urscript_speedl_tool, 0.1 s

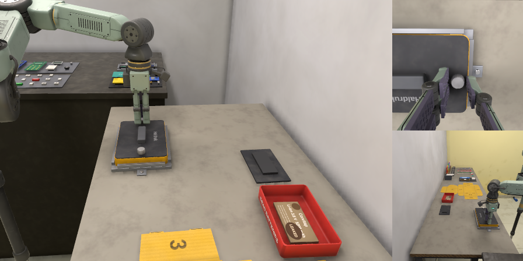R -151 397 827, 0 100 0, -14 0 99, 26. Base. Camera 459, 2 47 88, 100 -3 0

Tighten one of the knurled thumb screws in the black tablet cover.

speedl(in_tool([0.000, 0.000, 0.000, 0.03, -0.03, -2.17]), a=5)
rq_move(200)
set_base([0.000, 0.000, 0.00])
